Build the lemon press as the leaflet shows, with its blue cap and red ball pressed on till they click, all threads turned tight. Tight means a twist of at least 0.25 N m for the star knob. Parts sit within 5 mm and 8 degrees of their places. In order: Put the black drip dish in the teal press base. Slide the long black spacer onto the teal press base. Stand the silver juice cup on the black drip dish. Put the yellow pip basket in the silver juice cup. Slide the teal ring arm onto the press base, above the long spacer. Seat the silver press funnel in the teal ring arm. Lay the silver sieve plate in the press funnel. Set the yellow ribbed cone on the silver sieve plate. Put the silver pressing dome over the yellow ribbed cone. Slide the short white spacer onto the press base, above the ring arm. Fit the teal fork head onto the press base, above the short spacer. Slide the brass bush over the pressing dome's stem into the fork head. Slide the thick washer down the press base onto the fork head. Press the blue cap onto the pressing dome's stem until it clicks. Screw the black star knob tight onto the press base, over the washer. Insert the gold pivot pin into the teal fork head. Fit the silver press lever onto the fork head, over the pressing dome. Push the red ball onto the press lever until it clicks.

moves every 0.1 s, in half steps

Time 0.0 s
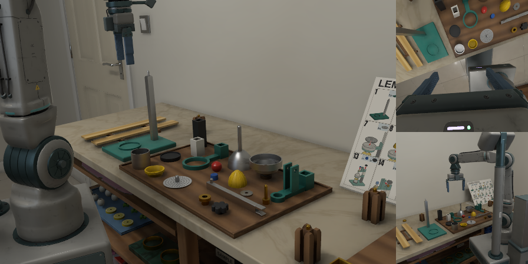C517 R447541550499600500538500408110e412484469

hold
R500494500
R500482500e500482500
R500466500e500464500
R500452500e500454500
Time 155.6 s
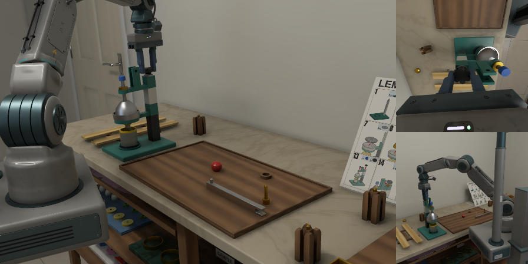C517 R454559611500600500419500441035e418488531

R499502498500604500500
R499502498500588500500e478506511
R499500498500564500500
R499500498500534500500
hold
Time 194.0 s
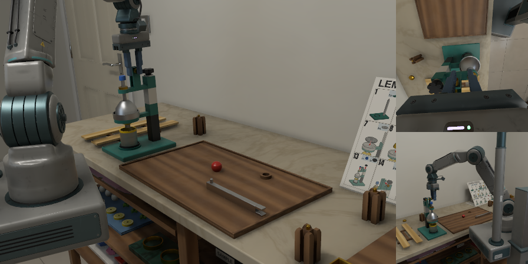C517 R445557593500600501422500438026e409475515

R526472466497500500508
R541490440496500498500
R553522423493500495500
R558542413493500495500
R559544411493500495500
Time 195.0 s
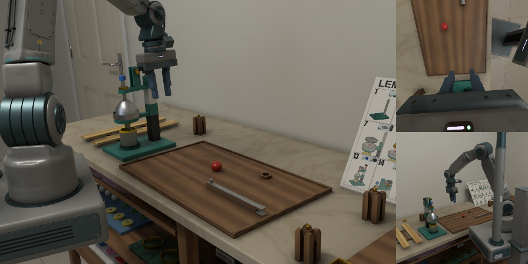C517 R471570555507599491421500438034e416469503

R558546413493500495500
R558546413493500495500
R558544413492502494500
R558544413492502494500
R558544413492500494500
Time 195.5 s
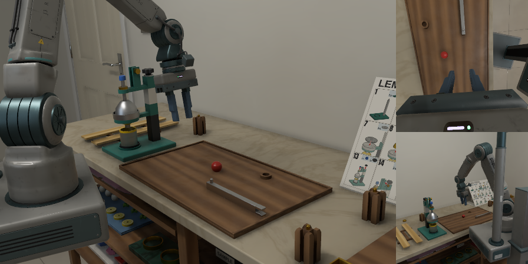C517 R486582533512598485421500439034e422470504

R558544413493500495500
R557544412493500495500
R558544413493500495500
R558544413492502494500
R558544413492502494500
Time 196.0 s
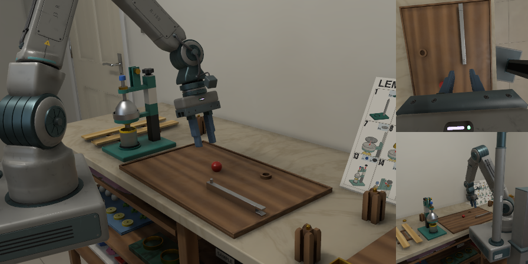C517 R502593510516596479421500439034e432474508

R557544412493500495500
R558544413493500495500
R558544413492500494500
R557544415492500494500
R553544420493500495500
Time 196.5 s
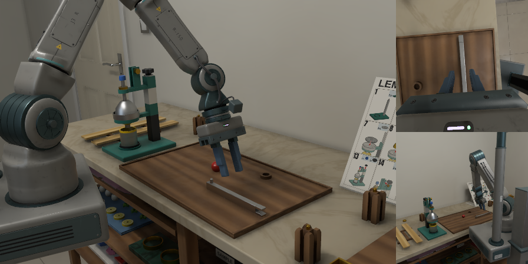C517 R517605488521594472420500440034e449482510

R540542439
R525538464497500497500
R509522485
R502508496
hold
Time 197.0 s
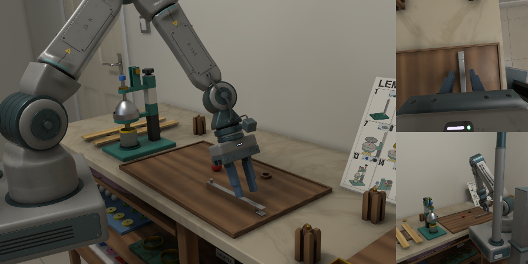C517 R523613479522593470420500440034e459487510

R500500500
R501504502
R498518501
R500534500
R500536500
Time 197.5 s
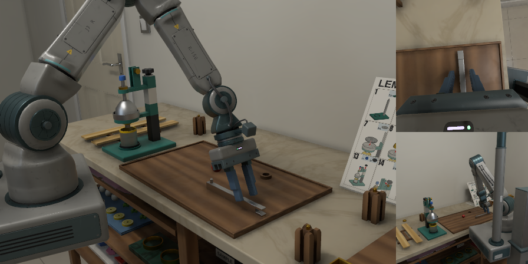C517 R523616479522593470420500440034e461490511

R500526500
R499512498
hold
hold
R500500500500500500474
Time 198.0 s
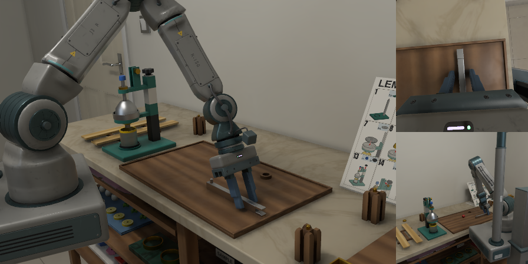C517 R523620479522593470420500440034e463492512

hold
hold
hold
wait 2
R495476507500498500500
R489454515500494500500
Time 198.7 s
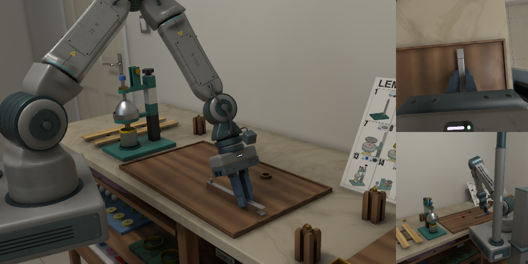C517 R523618479522593470420500439013e462491512

R469440538500484500500
R451440561501476502500
R440444575501470502500
R437446578501468502500
R435448579501468502500
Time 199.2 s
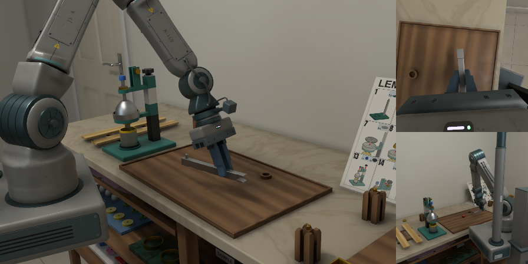C517 R511604494528593476435500424013e441478510

R434448580501468502500
R434448580498468501500
R435448579498468501500
R435450579501468502500
R435450579501468502500
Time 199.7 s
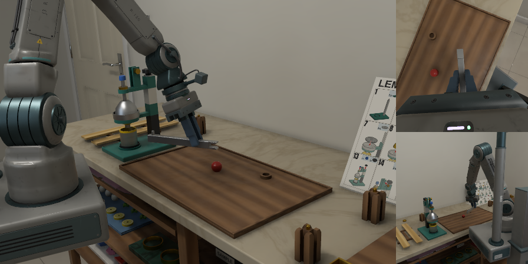C517 R493590515533593485460500409013e420469502

R435448579501468502500
R435448579501468502500
R435448579501468502500
R434448580500466503500
R434448580500466503500
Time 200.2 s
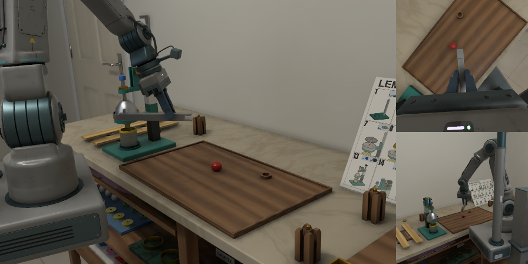C517 R476577535535594496488500401013e413464487

R434448580501468502500
R434448580501468502500
R434448580500468500500
R434448580498468501500
R434448580500468503500
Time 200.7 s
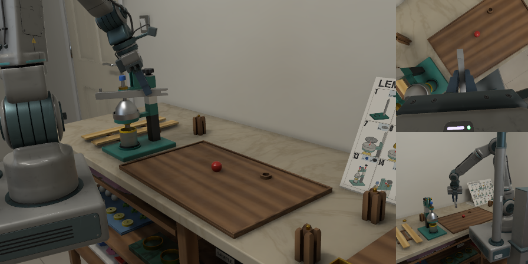C517 R459564556534594505517499401013e411463482

R434448580500468503500
R434450580501468502500
R433450579501468502500
R433448579500466500500
R433450579500466500500
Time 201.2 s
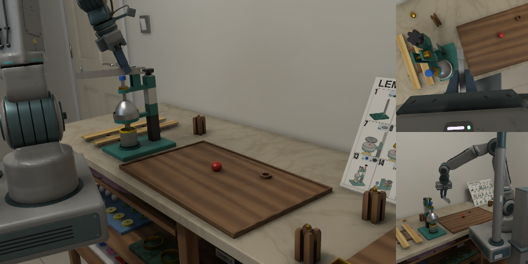C517 R441550576530594515545500411013e407464487

R436460576501468502500
R447494564500474503500e475512542
R460526549500480503500
R474546529
R490544510500496500500
